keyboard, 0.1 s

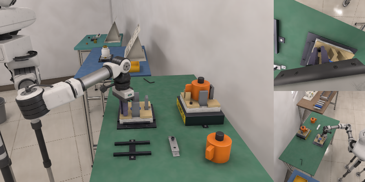R -75 503 897, 0 100 0, -57 0 82, 12. Base. Camera 559, -1 41 91, 100 4 0

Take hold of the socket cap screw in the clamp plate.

> e11 x12
